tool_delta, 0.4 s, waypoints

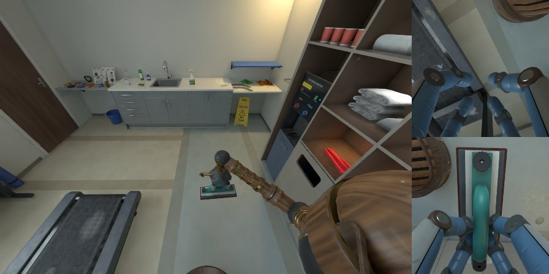R 86 822 470, 0 100 0, 66 0 75, 4, tips 0 -14 175, 11 0 176, 0 9 175, -8 -2 175. L -551 649 -304, 0 100 0, 96 0 29, 40, tips 0 30 179, 30 0 179, 0 -29 179, -30 0 179. Base. Head -17 40. Camera 1823, 0 65 76, 100 0 0

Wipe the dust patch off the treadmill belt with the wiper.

R499500497500500500496t500515491i477498484m500478484r522502484 L499501500500500500501t500500500i500500500m500500500r500500500 B500500500
